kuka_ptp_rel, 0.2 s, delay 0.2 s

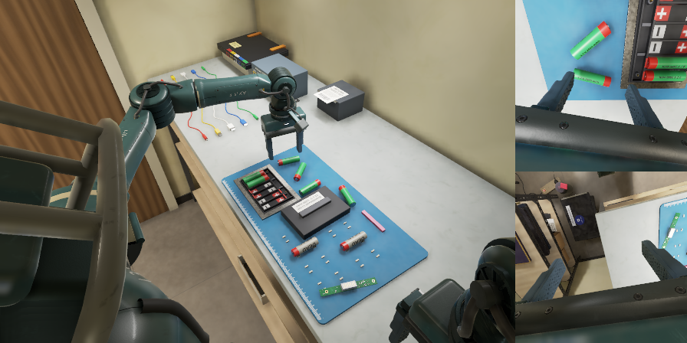R joints 137 50 -106 112 -55 98 -120, 363 -205 240, 0 0 -100, 0 100 0, 110. L joints 106 52 -111 70 -77 86 -87, 542 393 64, -1 -1 -100, -97 23 1, 74. Torso joints 316. Base. Camera 190 -206 634, 29 68 -68, 87 -48 -10

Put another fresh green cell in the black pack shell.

R: PTP_REL {A1 -0.12, A2 0.04, A3 -0.08, A4 0.07, A5 -0.12, A6 -0.13, A7 -0.02}
L: PTP_REL {A1 -0.60, A2 -0.40, A3 0.39, A4 -0.87, A5 -0.14, A6 -0.03, A7 -0.60}
SET_torso({t1 1.0})
